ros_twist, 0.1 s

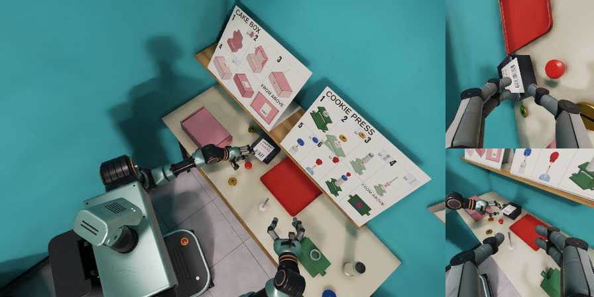R 549 -107 1155, 46 73 -50, 86 -50 5, 50, tips 0 -34 146, 12 33 147, -12 33 147. L 607 274 921, 82 -7 -57, -56 5 -82, 26, tips 0 22 146, 12 -21 147, -12 -21 146. Base. Camera 239 -200 2238, 18 38 -91, 92 -39 2

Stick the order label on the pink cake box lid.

right_twist: {linear: {x: 0.000, y: 0.000, z: 0.000}, angular: {x: 0.00, y: 0.00, z: 0.00}}
right_gripper: {position: 0.050}
right_thumb: {thumb_x: 0.000, thumb_y: 0.000, thumb_z: 0.000}
right_index: {index_x: 0.000, index_y: 0.000, index_z: 0.000}
right_middle: {middle_x: 0.000, middle_y: 0.000, middle_z: 0.000}
left_twist: {linear: {x: 0.067, y: -0.031, z: -0.066}, angular: {x: 0.04, y: -0.01, z: -0.04}}
left_gripper: {position: 0.026}
left_thumb: {thumb_x: 0.000, thumb_y: 0.000, thumb_z: 0.000}
left_index: {index_x: 0.000, index_y: 0.000, index_z: 0.000}
left_middle: {middle_x: 0.000, middle_y: 0.000, middle_z: 0.000}
cmd_vel: {linear: {x: 0.000, y: 0.000}, angular: {z: 0.00}}
